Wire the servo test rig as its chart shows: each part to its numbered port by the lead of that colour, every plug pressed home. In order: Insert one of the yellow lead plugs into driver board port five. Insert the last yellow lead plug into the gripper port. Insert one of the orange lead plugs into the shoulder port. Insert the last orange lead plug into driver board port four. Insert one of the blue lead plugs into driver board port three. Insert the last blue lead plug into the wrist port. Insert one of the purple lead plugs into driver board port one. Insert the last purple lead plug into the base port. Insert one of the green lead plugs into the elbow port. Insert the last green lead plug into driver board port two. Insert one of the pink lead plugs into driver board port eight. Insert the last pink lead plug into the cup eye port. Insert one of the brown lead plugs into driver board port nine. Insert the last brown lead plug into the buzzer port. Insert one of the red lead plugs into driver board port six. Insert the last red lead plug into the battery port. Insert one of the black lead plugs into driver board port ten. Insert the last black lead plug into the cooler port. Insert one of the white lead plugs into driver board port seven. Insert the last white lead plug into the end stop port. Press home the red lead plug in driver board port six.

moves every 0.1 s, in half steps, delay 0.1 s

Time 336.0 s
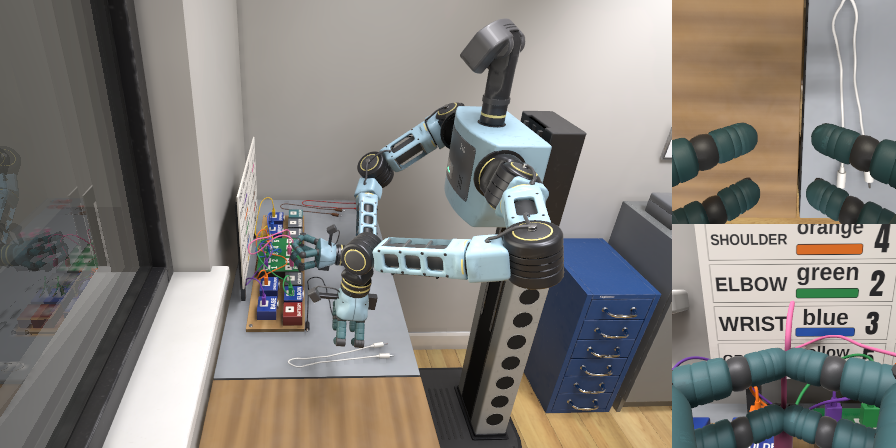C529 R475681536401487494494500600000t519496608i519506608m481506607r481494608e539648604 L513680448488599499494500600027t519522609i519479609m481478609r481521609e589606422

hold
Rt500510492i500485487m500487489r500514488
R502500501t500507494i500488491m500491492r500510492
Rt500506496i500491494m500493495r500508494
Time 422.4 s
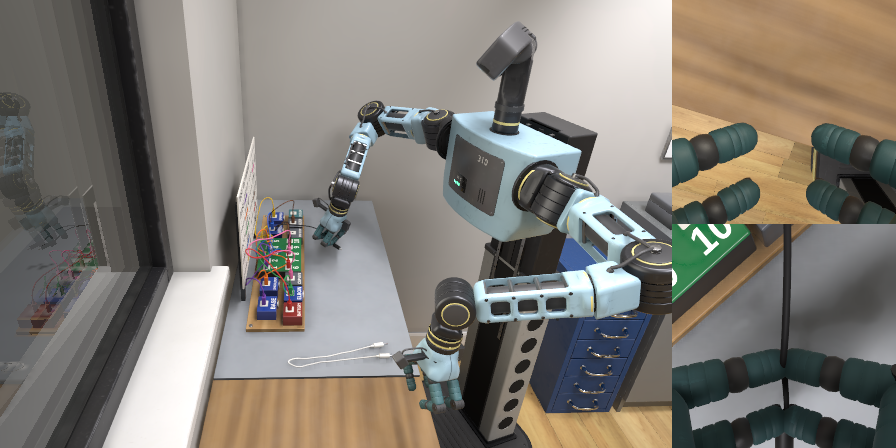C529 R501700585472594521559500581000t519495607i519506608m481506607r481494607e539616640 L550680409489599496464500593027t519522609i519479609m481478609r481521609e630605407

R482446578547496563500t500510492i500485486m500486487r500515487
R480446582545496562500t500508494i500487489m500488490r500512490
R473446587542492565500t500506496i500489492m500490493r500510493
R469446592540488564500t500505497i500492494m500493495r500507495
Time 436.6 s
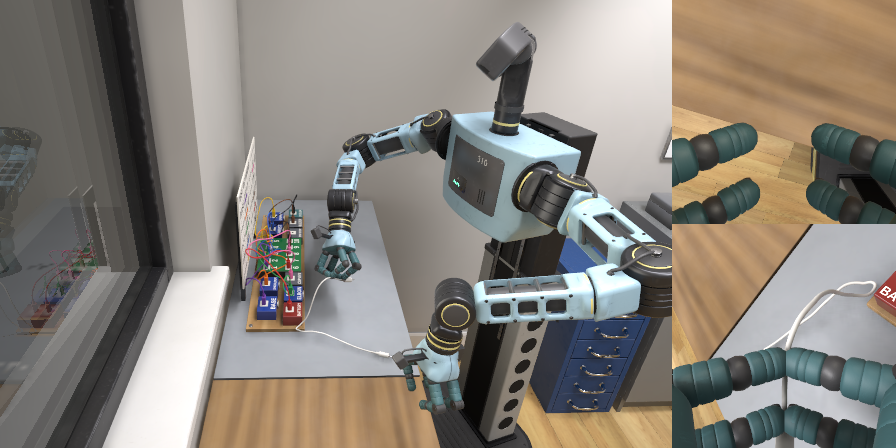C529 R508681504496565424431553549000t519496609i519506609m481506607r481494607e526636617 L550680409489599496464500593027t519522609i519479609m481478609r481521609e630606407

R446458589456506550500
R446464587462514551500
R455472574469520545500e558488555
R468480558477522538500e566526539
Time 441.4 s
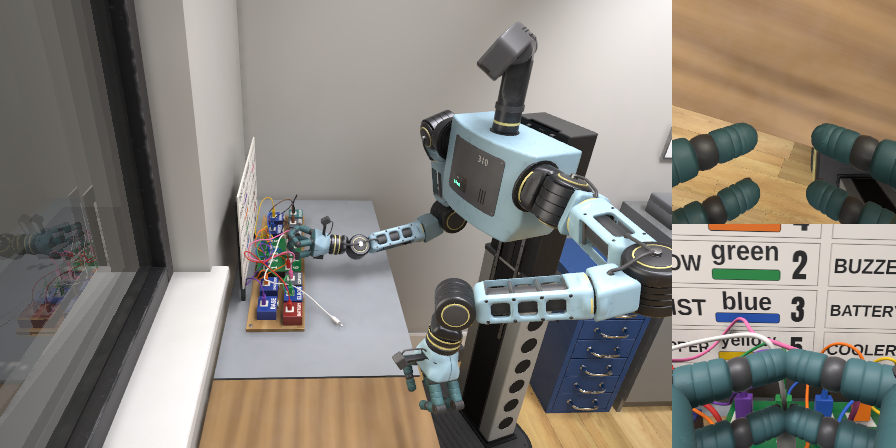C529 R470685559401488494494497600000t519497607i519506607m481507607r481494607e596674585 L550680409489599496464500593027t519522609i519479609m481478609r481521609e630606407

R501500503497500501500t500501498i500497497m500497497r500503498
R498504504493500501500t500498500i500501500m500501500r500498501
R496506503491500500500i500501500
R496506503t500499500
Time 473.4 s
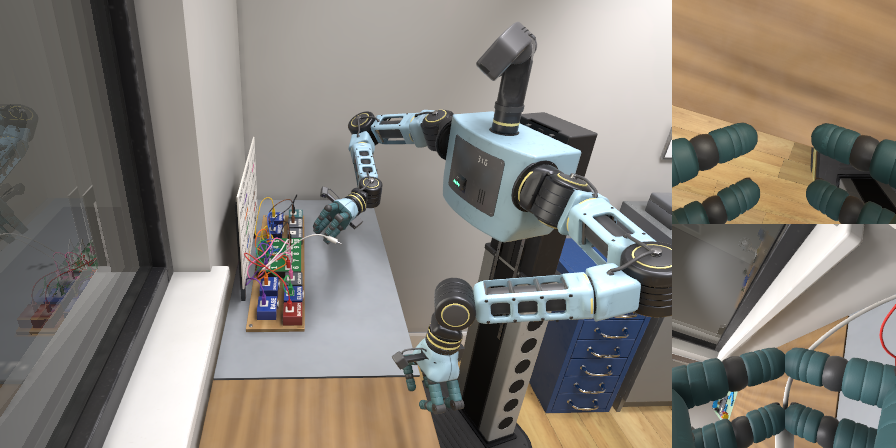C529 R496652515438514423471588539000t519494609i519507608m481507608r481494608e530623630 L550680409489599496464500593027t519522609i519479609m481478609r481521609e630606407

R495450556481498544500
R498448568481504549500t500500499
R502448592484514557500
R508454613486524560500
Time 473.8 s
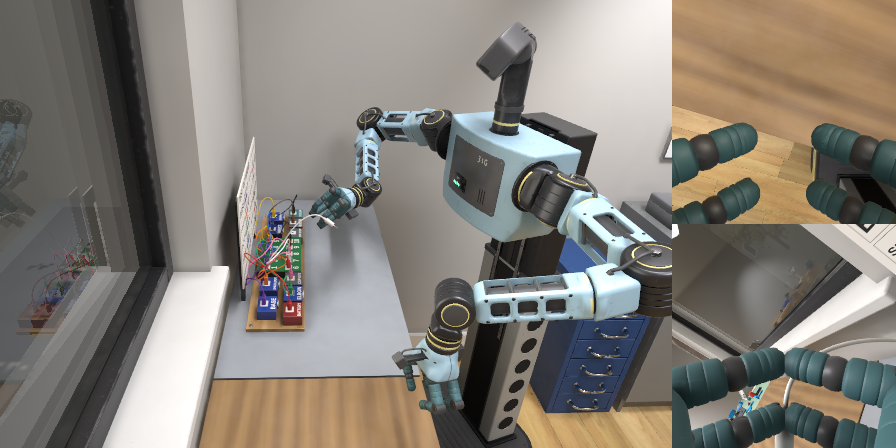C529 R495642525437488423448580529000t519494608i519507608m481507608r481494608e538621638 L550680409489599496464500593027t519522609i519479609m481478609r481521609e630606407

R515468630494534559500
R521484639501544554500t500501500
R524504643507554546500m500500499r500500499
R522522642510560538500
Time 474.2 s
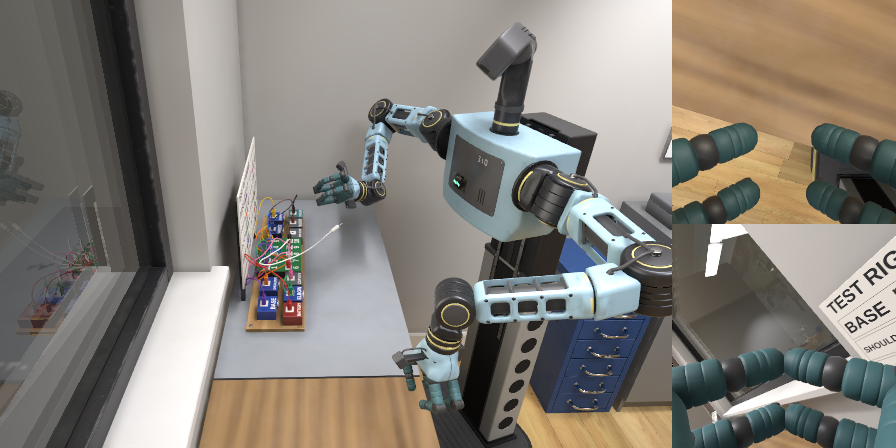C529 R497636549431464438432560541000t519494608i519507608m481507608r481494608e547616645 L550680409489599496464500593027t519522609i519479609m481478609r481521609e630606407

R515540638517564528500
R503552635524568519500r500501499
R487564627531568509500
R470572621537566498500t500501499
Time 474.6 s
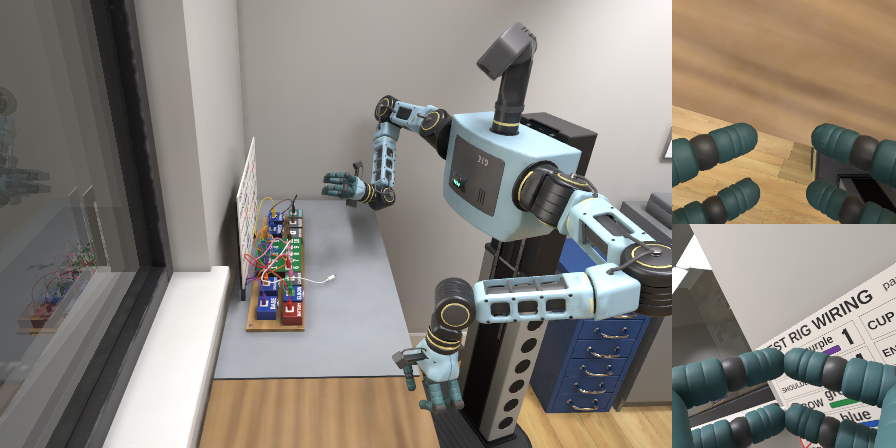C529 R498643573418458462445543572000t519494609i519507608m481508608r481494608e553613648 L550680409489599496464500593027t519522609i519479609m481478609r481521609e630606407

R452578608541558489500m500498499
R436584596546552482500m500498500r500502500
R421588580546544478500
R412594566545536475500
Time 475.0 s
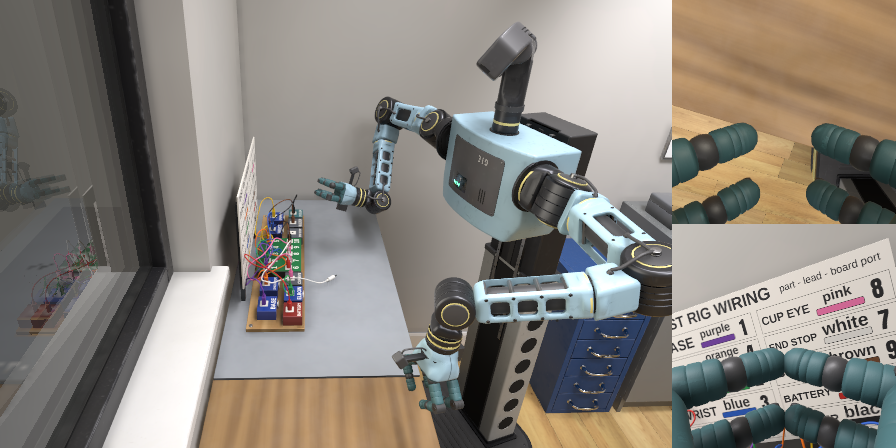C529 R489657592406470483475523594000t519494608i519507608m481507608r481494608e553614648 L550680409489599496464500593027t519522609i519479609m481478609r481521609e630606407

R413604547541528475500i500498499r500502499
R421610530533520478500m500498499e458548468
R446602516520512485500
R468584507
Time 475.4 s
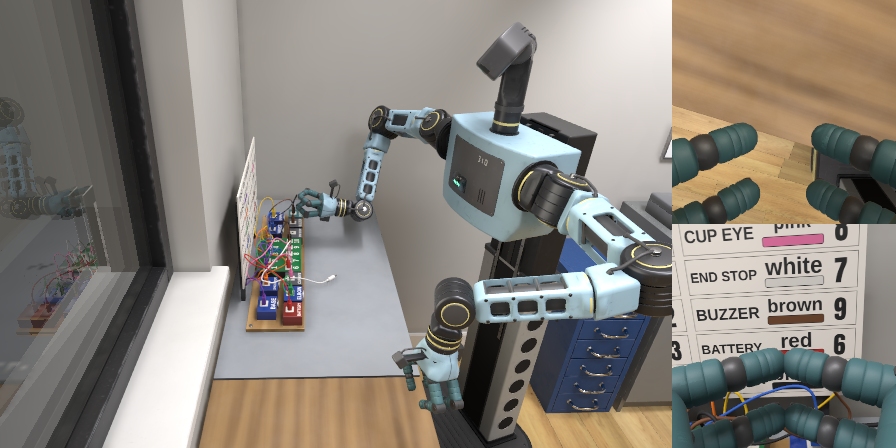C529 R473676600402484492492503600000t519494608i519507608m481507609r481494609e548620645 L550680409489599496464500593027t519522609i519479609m481478609r481521609e630606407

R489554504
hold
hold
hold
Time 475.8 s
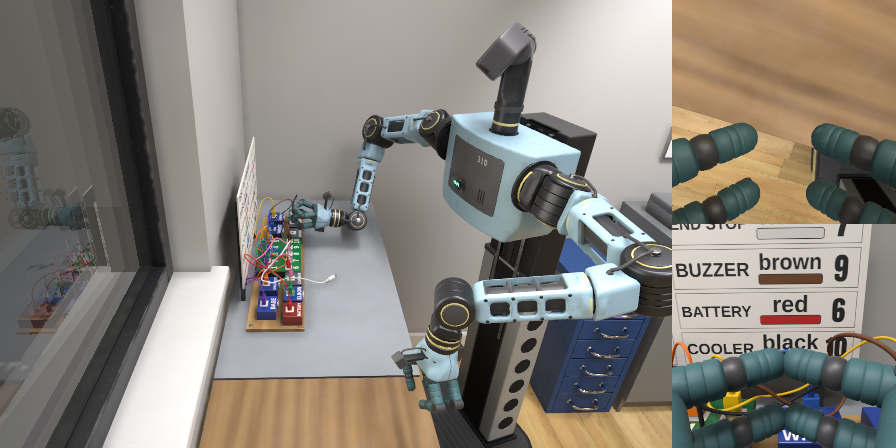C529 R470685601401486493493500600000t519494608i519507608m481507609r481494609e543627640 L550680409489599496464500593027t519522609i519479609m481478609r481521609e630606407

hold
R530492499499502497500t500501500
R561486494501502494500t500498500i500502500m500501499r500498499
R590480470501502485500t500492501i500507501m500507500r500492500
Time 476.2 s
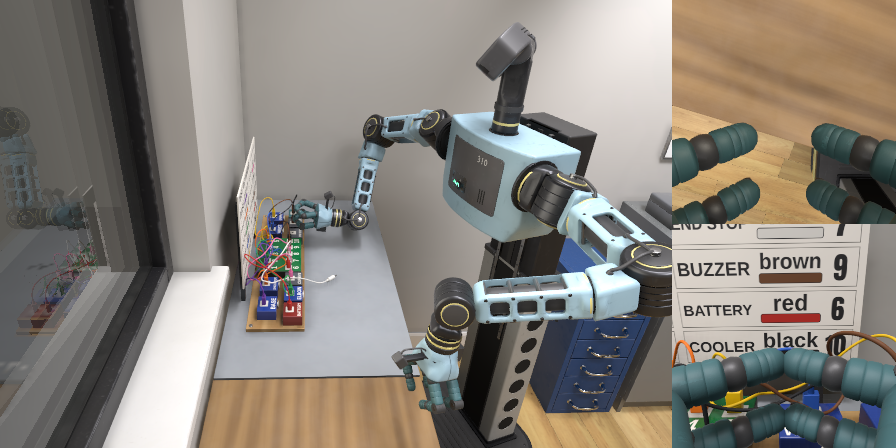C529 R473684601401488494494500600000t519494608i519507608m481507609r481494609e543626640 L549680409489599496464500593027t519522609i519479609m481478609r481521609e630606407

R599478439502504477500t500488501i500511501m500510501r500489501
R581486402501508476500m500509501r500490501
R556496376502510483500t500495500
R531506359501504489500m500503500e450576433
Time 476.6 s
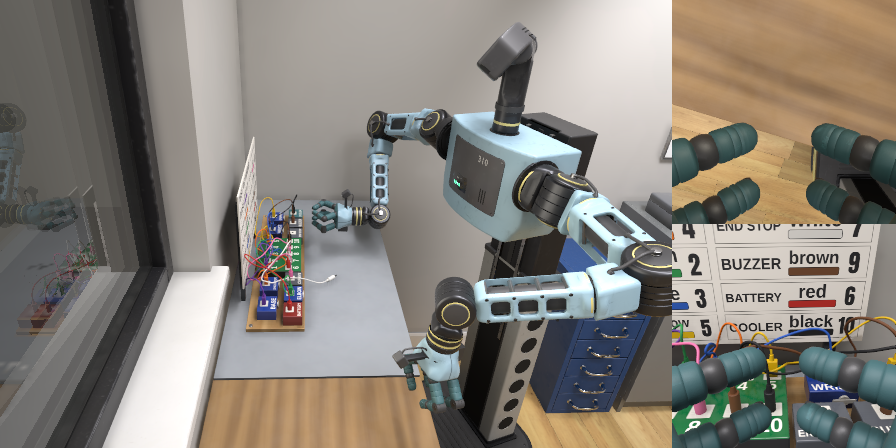C529 R489682589400501498498500600018t519482610i519517609m481516609r481484609e546624643 L550680409489599496464500593027t519522609i519479609m481478609r481521609e630606407

R516510357500496496500e447576421
R507510357500486500500
R505512358498480504500
R497510359499474506500
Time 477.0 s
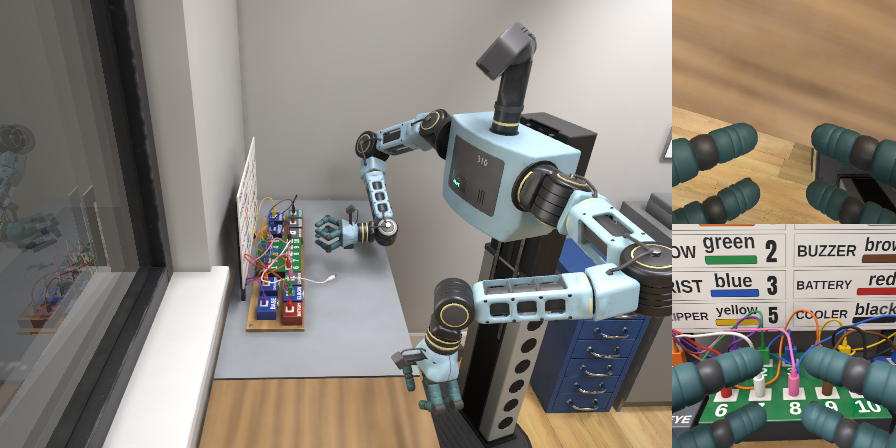C529 R491684563400504495495500600020t519482609i519518609m481518609r481482609e538637630 L549680409489599496464500593027t519522609i519479609m481478609r481521609e630606407

R494510361498472504500
R492508383499476502500
R493506410499484502500
R496502449
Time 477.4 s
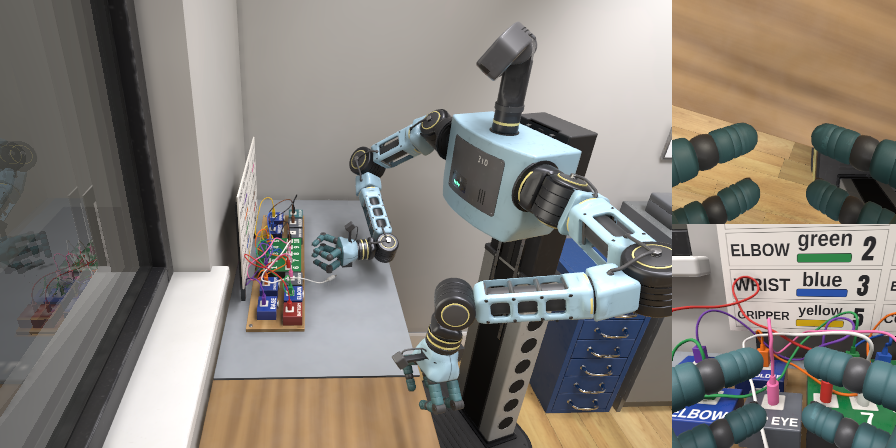C529 R490685539402501481481500598020t519482609i519518609m481518609r481482609e533646616 L550680409489599496464500593027t519522609i519479609m481478609r481521609e630606407

hold
hold
hold
hold
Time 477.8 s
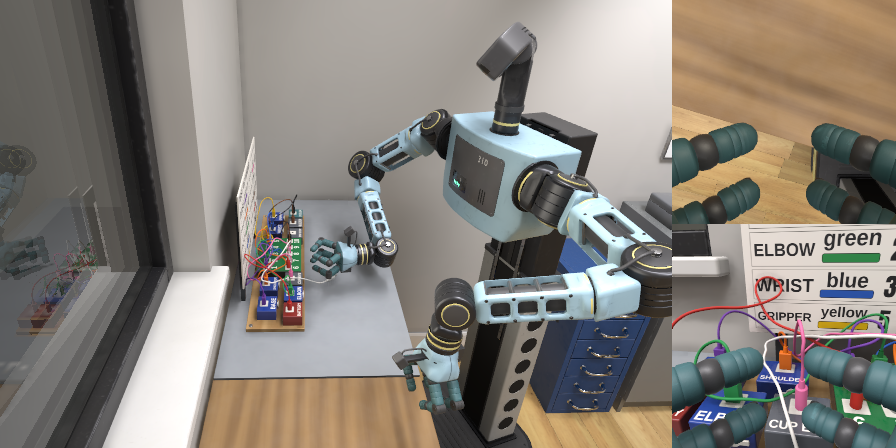C529 R490686535402500479479500598020t519482609i519518609m481518609r481482609e532648612 L550680409489599496464500593027t519522609i519479609m481478609r481521609e630606407

R504490502495488496500
R511478501494474490500
R514474503487456485500
R518478504485444480500
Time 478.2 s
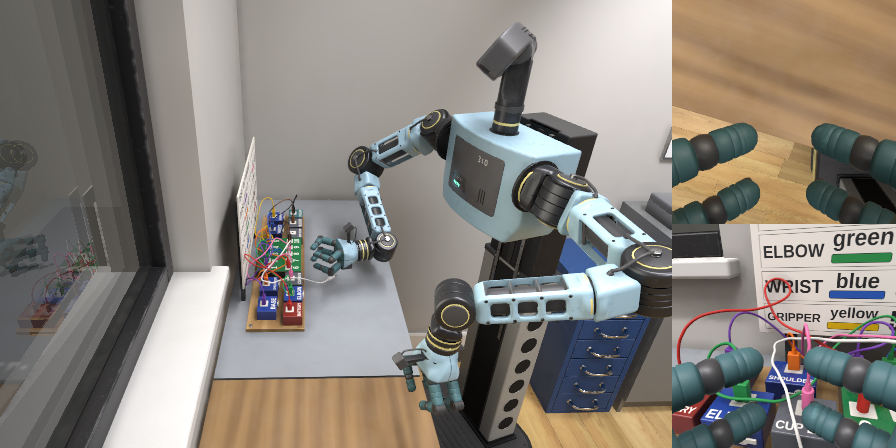C529 R491684534405503470470503595020t519482609i519518609m481518609r481482609e532645615 L550680409489599496464500593027t519522609i519479609m481478609r481521609e630606407

R517482506483436476500
R517486506483436476500
R519492507483438476500
R518498509484442474500
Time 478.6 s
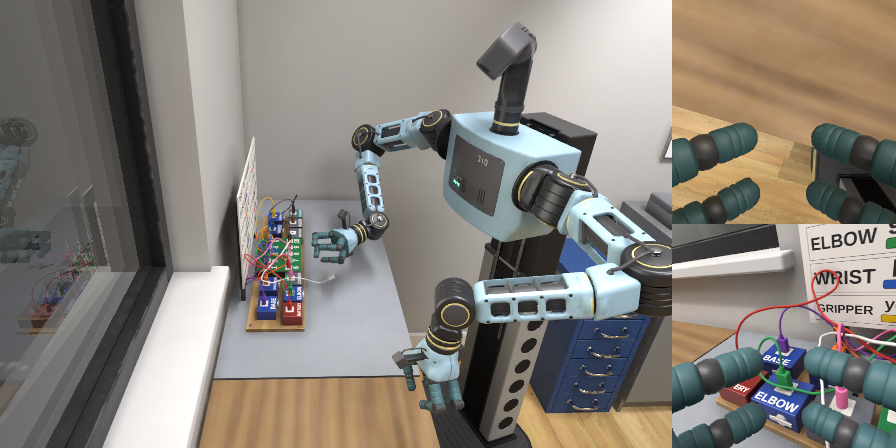C529 R494681534423510437439519577020t519482609i519518609m481518609r481482609e534632630 L550680409489599496464500593027t519522609i519479609m481478609r481521609e630606407

R514504511487450476500
R512508512492456476500
R511512514498462477500
R509516513505466471500
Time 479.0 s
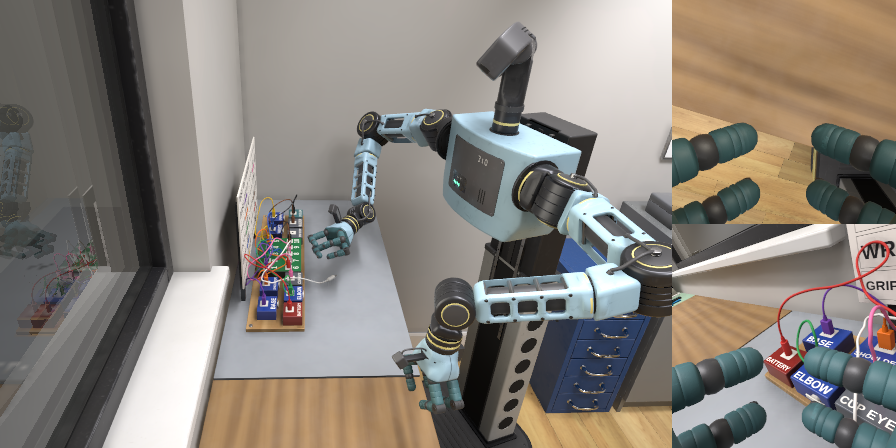C529 R497681535447514416423535554020t519482609i519518609m481518609r481482609e538624637 L550680409489599496464500593027t519522609i519479609m481478609r481521609e630606407

R509522513518472467500
R506528514532478462500
R503530512545484462500
R501530512555490464500
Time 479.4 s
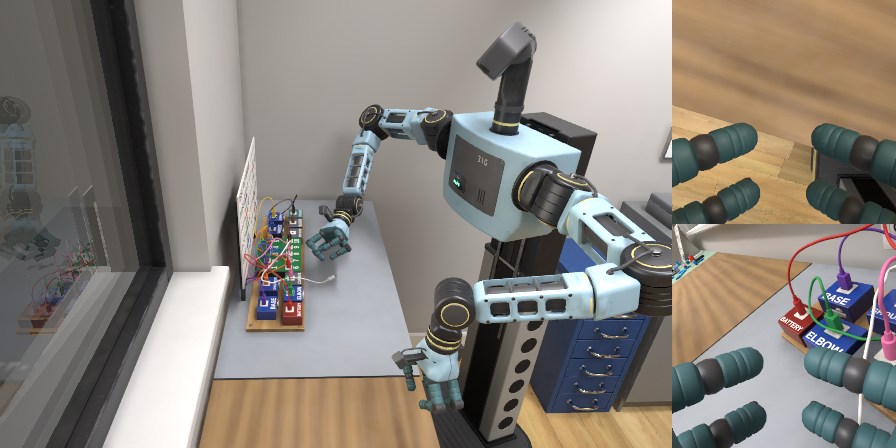C529 R499687537469538413424545547020t519482609i519518609m481518609r481482609e540618640 L550680409489599496464500593027t519522609i519479609m481478609r481521609e630606407

R499528511560496467500
R500528509563498471500
R503528508565500472500
R502528510569500473500
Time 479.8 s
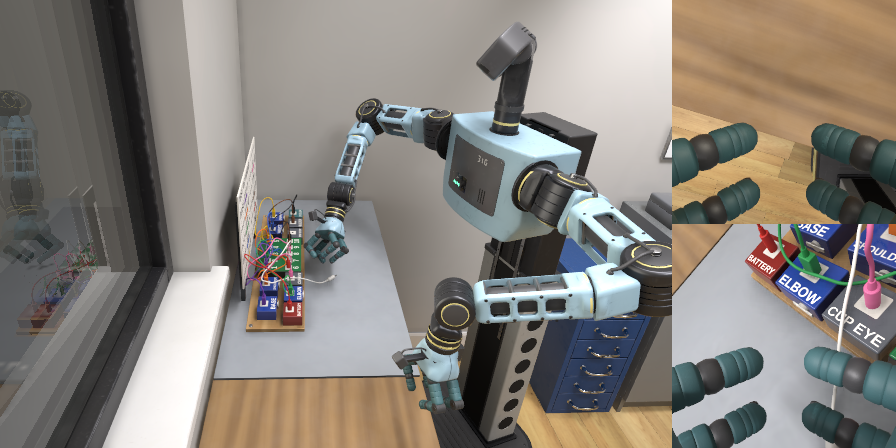C529 R499692539479568430430540560020t519482609i519518609m481518609r481482609e536614638 L550680409489599496464500593027t519522609i519479609m481478609r481521609e630606407

R501528512570502474500
R501530512571504477500
R503534512570504479500
R503538512568504480500
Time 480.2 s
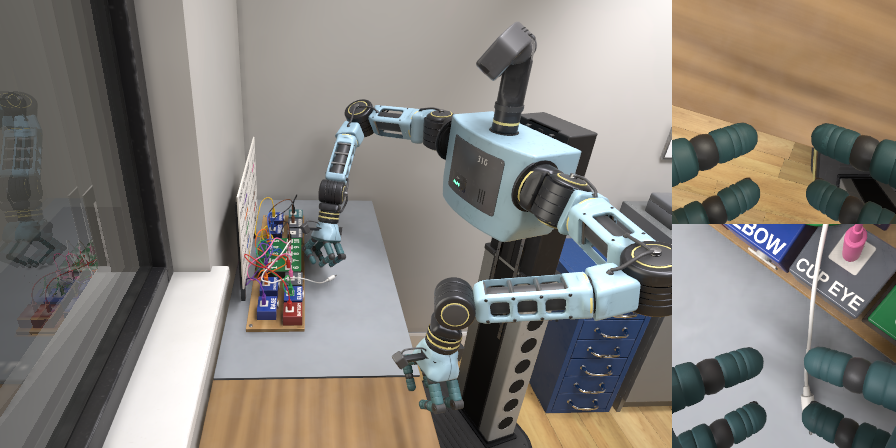C529 R499698542491593465437522574020t519482609i519518609m481518609r481482609e527613628 L550680409489599496464500593027t519522609i519479609m481478609r481521609e630606407

R503538512557504483500
R502536510544504488500
R504526506525502494500
hold
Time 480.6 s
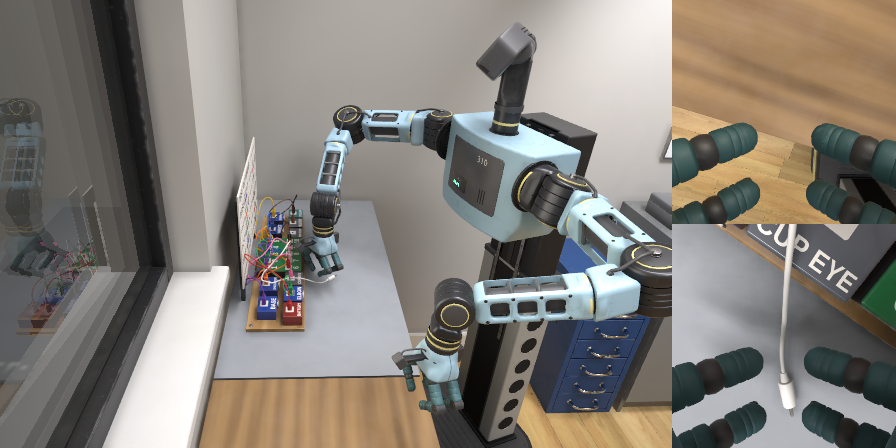C529 R499705545500600497440502580020t519482609i519518609m481518609r481482609e517613613 L550680409489599496464500593027t519522609i519479609m481478609r481521609e630606407

R504502502503500499500
hold
hold
R503524499500494500500i500499499m500499499r500501499
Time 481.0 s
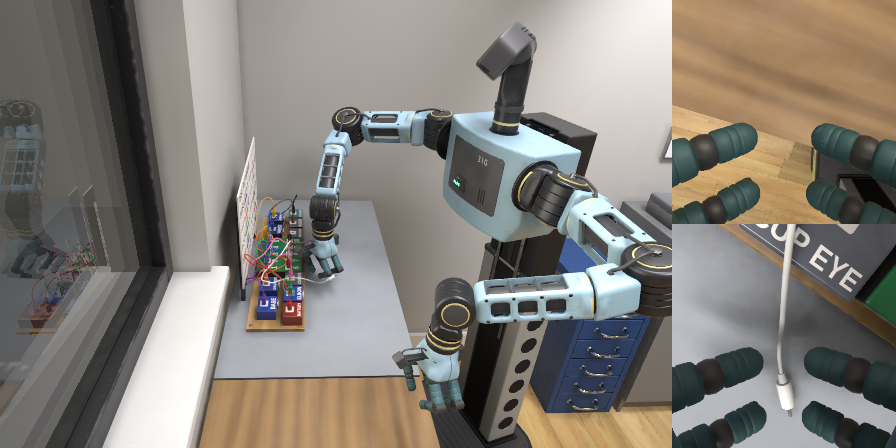C529 R499706545501600500440500580020t519482609i519518609m481518609r481482609e516614610 L550680409489599496464500593027t519522609i519479609m481478609r481521609e630606407

R504544497500490500500t500502499i500496498m500496498r500504498
R505552498t500501500i500499500m500499500r500501500
R503540499499496502500t500502499i500497499m500497499r500503499
R504530502t500501500i500500501m500501501r500500501
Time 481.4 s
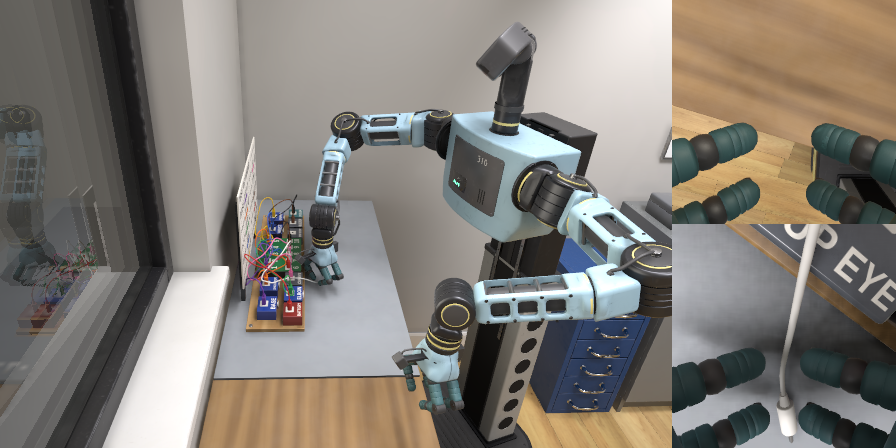C529 R499713544501600500437500577017t519483609i519516608m481516608r481484609e516617607 L550680409489599496464500593027t519522609i519479609m481478609r481521609e630606407

R503520504
R502512501i500501501m500501501
Rt500499501
Rr500499501
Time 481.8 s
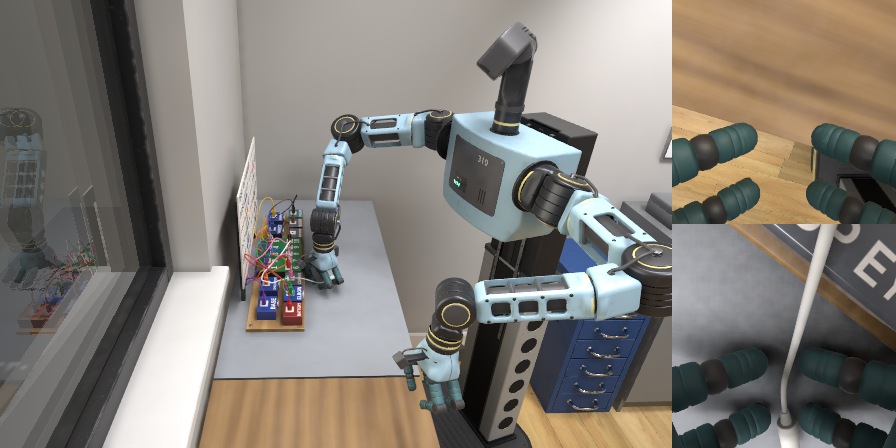C529 R499716544500600500436500577016t519484608i519516608m481516608r481485608e516619606 L550680409489599496464500593027t519522609i519479609m481478609r481521609e630606407

Ri500501501r500498501
R501506503
Rt500500501i500500501r500500501
Rt500504501i500496501m500496501r500504501
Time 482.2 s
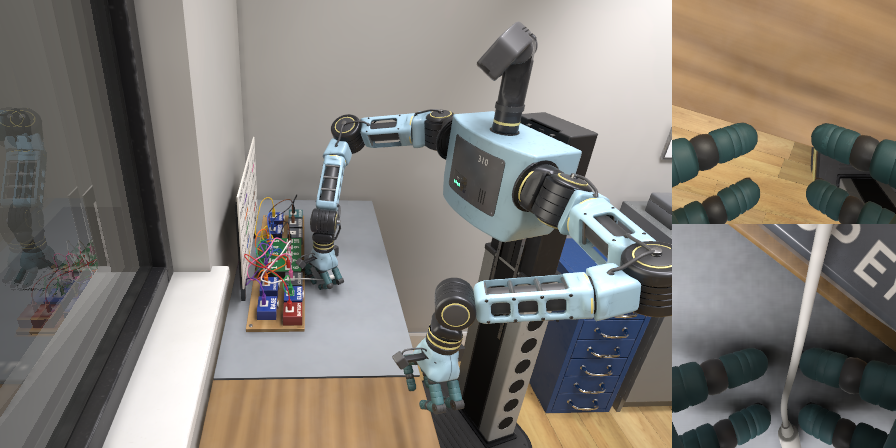C529 R499716544500600500436500577016t519484608i519516608m481516608r481484608e516619606 L550680409489599496464500593027t519522609i519479609m481478609r481521609e630606407

hold
Rt500504501i500496501m500496501r500504501
R501504503t500504501i500496501m500496501r500504501
Rt500504501i500496501m500496501r500504501
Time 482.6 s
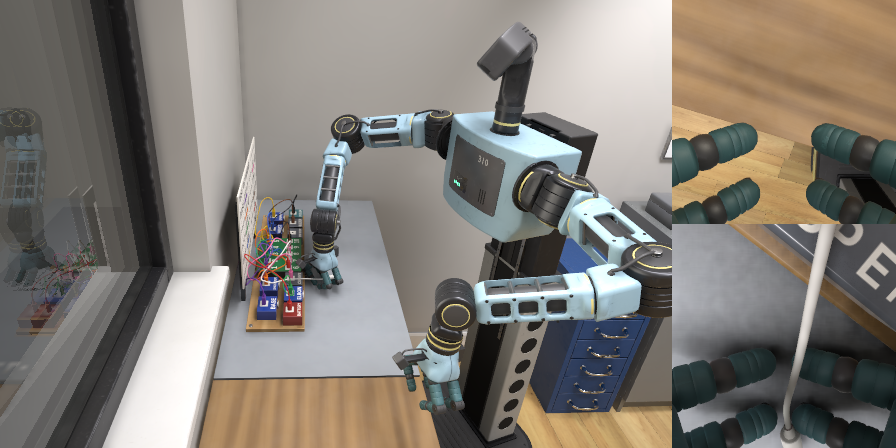C529 R499716544500600500436500577007t519489609i519511608m481512608r481489608e516619606 L550680409489599496464500593027t519522609i519479609m481478609r481521609e630606407

R501506503t500504501i500496501m500496501r500504501
Rt500505501i500496501m500496501r500504501
Ri500496501m500496501r500504501
Rt500503498i500495497m500496497r500504497
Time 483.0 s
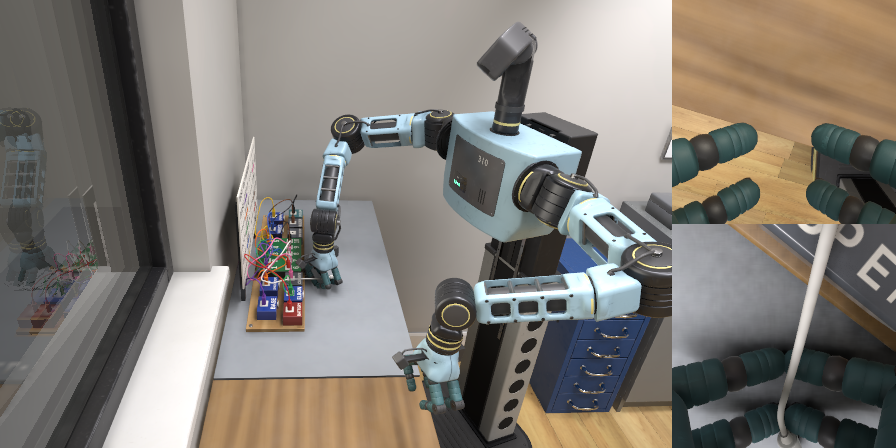C529 R499716544500600500436500577000t519494609i519507609m481507609r481493609e516619606 L550680409489599496464500593027t519522609i519479609m481478609r481521609e630606407

R500506504t500508493i500487490m500488490r500512490
Rt500512489i500482483m500483483r500517483
Ri500482483m500483484r500517484
Ri500482484
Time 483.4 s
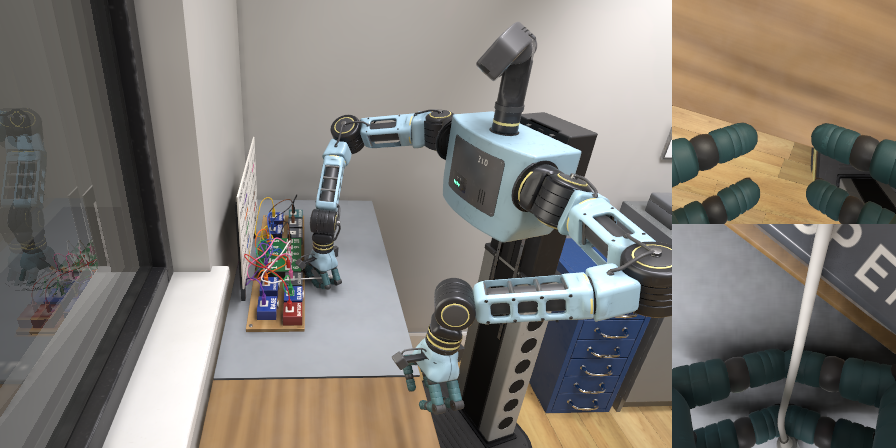C529 R499716544500600500436500577000t519496607i519505607m481505607r481496607e516619606 L550680409489599496464500593027t519522609i519479609m481478609r481521609e630606407

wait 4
R503504504
hold
hold
R502500501499500502500i500483485m500484485r500516485
R502496501498500504500t500505495i500490491m500491491r500509491
R501494503493502510500t500494500i500503499m500504499r500496499
R501492503488504516500t500488501i500512501m500512501r500487501
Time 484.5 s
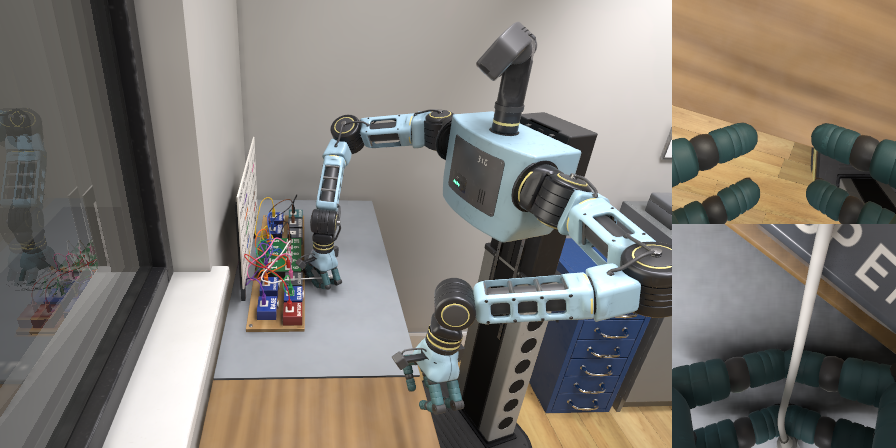C529 R499716544499600499436500577000t519496607i519505608m481505607r481495607e516619607 L550680409489599496464500593027t519522609i519479609m481478609r481521609e630606407

R501490503483506521500t500488502i500513502m500512502r500487502
R499490502482506523500i500510502
R499492502482506523500
R500494500483504521500
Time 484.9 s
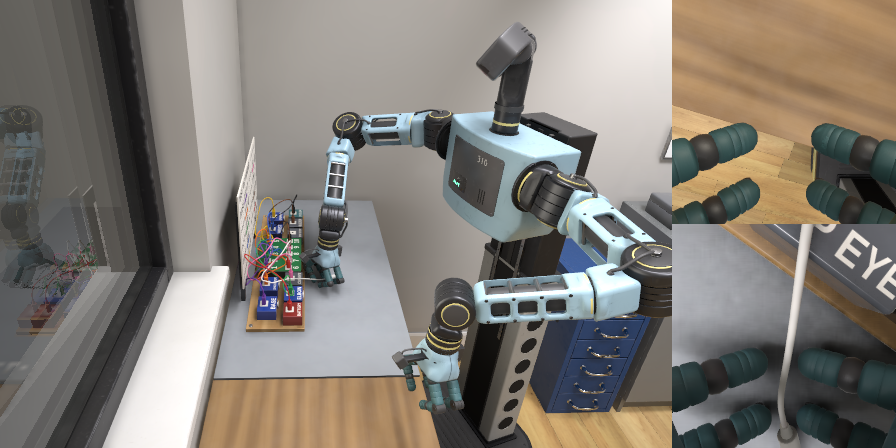C529 R499715544488599491439500579017t519483609i519516609m481516609r481484609e518618612 L550680409489599496464500593027t519522609i519479609m481478609r481521609e630606407

R502496501489504514500
hold
hold
hold
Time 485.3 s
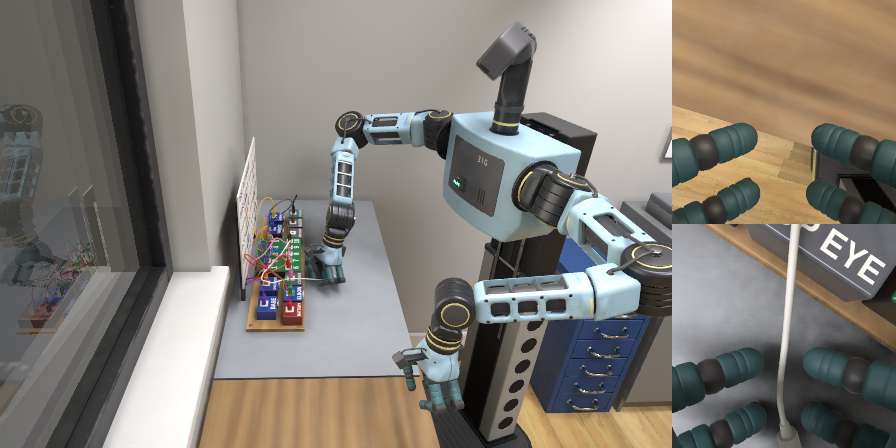C529 R498714544478596484441500581020t519482609i519518609m481518609r481482609e520619616 L550680409489599496464500593027t519522609i519479609m481478609r481521609e630606407

R507494503498488504500
R511488505495480506500
R511490505495482506500
R507494503
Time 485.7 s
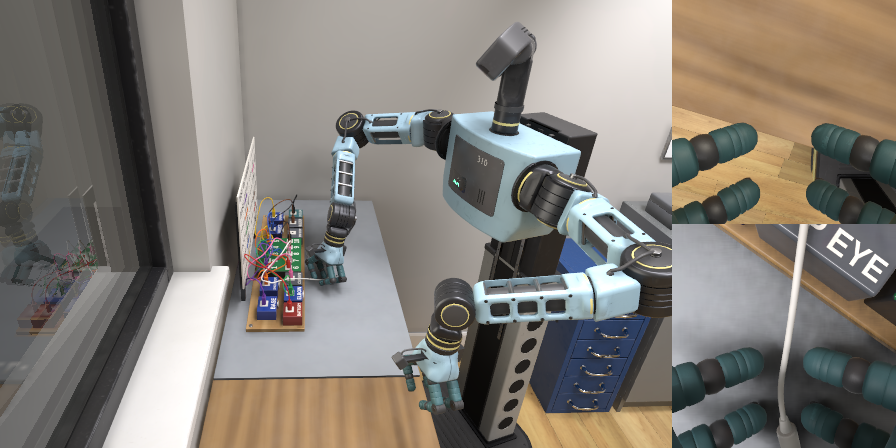C529 R499713544477595481435500576020t519482609i519518609m481518609r481482609e521618619 L550680409489599496464500593027t519522609i519479609m481478609r481521609e630606407

hold
hold
hold
R499500502t500505500i500495500m500495500r500505500
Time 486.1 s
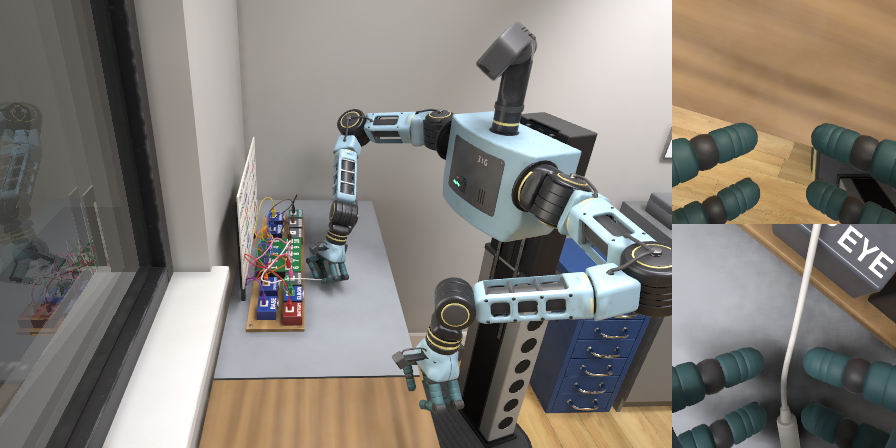C529 R500712544477595480433500574020t519482609i519518609m481518609r481482609e521618619 L550680409489599496464500593027t519522609i519479609m481478609r481521609e630606407

R499502502
Rt500505500i500495500m500495500r500505500
R500500500t500505500i500495500m500495500r500505500
Rt500505500i500495500m500495500r500505500
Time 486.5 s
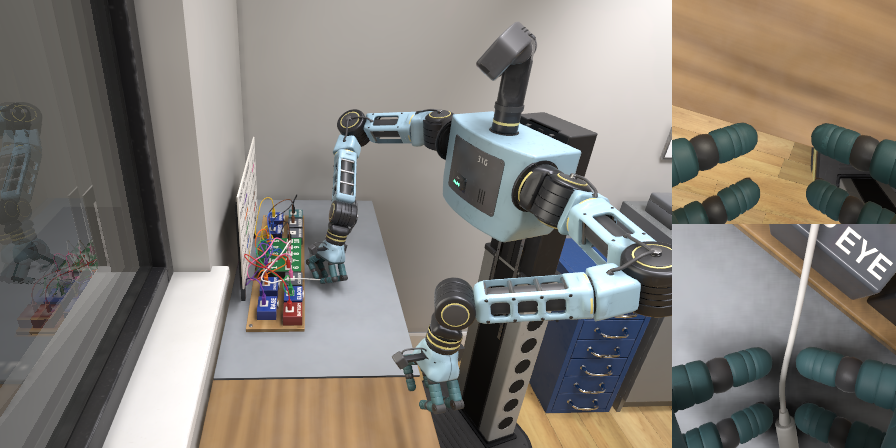C529 R500713544477595480433500574011t519487609i519514609m481513609r481486609e521618619 L550680409489599496464500593027t519522609i519479609m481478609r481521609e630606407

Rt500505500i500495500m500495500r500505500
Rt500505500i500495500m500495500r500505500
Rt500505500i500495500m500501500r500500499
Rt500505500i500495500m500501500
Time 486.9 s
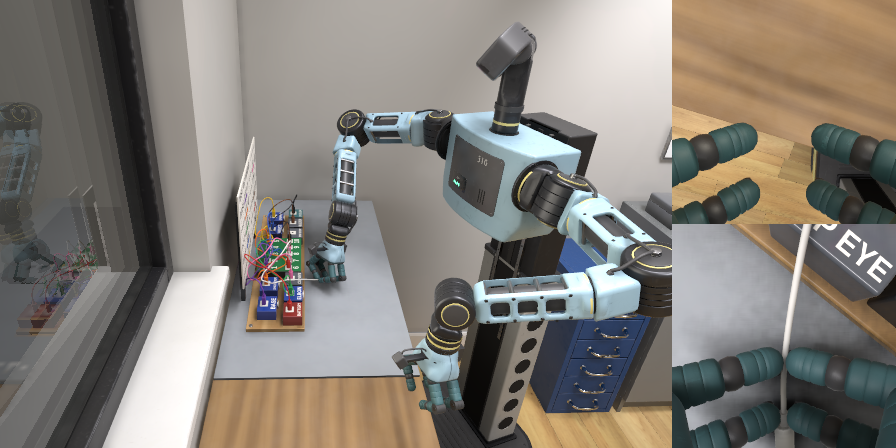C529 R499712544477595480433500574000t519493609i519508609m481509610r481490610e521618619 L550680409489599496464500593027t519522609i519479609m481478609r481521609e630606407

Rt500506499i500494499m500501499r500499499
Rt500502498i500498498m500498499r500501499
Rt500506494i500491492m500491494r500508495
Rt500508492i500488490m500488492r500512493
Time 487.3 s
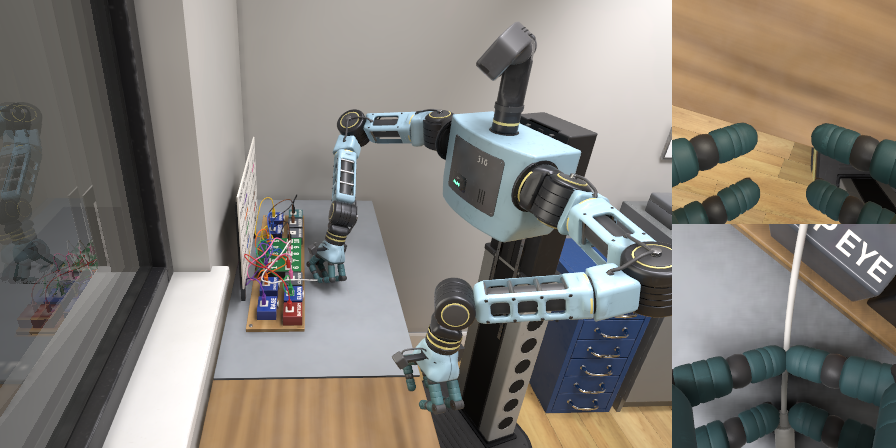C529 R499712544477595480433500575000t519495611i519508611m481510610r481490609e521618619 L550680409489599496464500593027t519522609i519479609m481478609r481521609e630606407

hold
hold
hold
Rt500508494i500488491r500510493
